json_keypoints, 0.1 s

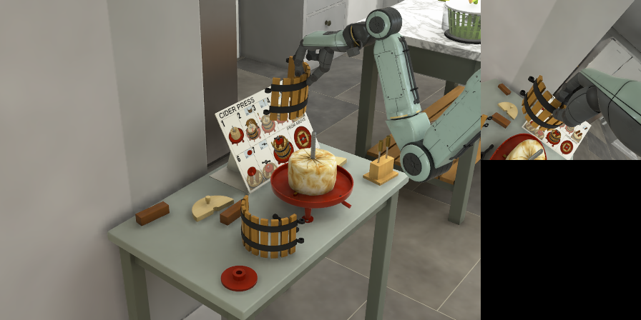R 641 -76 433, 35 4 -94, 93 7 35, 4, tips 20 42 148, 31 64 149, 9 66 149, -13 52 67. Base. Camera -206 1254 1072, 55 -68 -49, -78 -62 -2
{"arm": {"points": [599.7, -80.0, 544.9, 630.3, -76.5, 428.4, 652.6, -74.8, 436.7], "thumb": [19.7, 41.7, 148.3], "index": [30.7, 63.6, 149.3], "middle": [9.2, 65.8, 149.4], "ring": [-13.4, 52.1, 67.4]}, "base": [0.0, 0.0, 0.000]}

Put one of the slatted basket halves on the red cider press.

{"arm": {"points": [569.7, -92.3, 503.4, 601.4, -92.2, 387.3, 620.2, -92.4, 394.1], "thumb": [21.2, 66.4, 139.3], "index": [27.9, 53.7, 145.4], "middle": [7.1, 52.2, 141.8], "ring": [-13.4, 51.6, 67.3]}}
